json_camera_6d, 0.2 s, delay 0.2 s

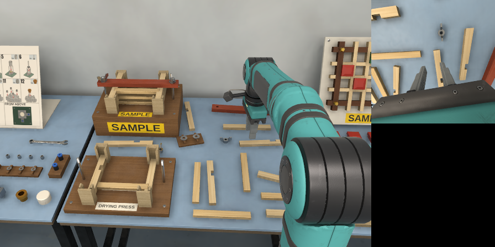R 215 25 1124, 1 78 63, -11 -62 78, 34. Camera 802, -2 -78 -63
{"arm": {"position": [0.215, 0.025, 1.124], "rotation": [-0.994, 0.074, -0.081, -0.109, -0.621, 0.776], "gripper": 0.034}}

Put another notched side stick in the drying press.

{"arm": {"position": [0.260, 0.030, 1.148], "rotation": [-1.000, 0.026, -0.008, -0.022, -0.626, 0.780], "gripper": 0.034}}
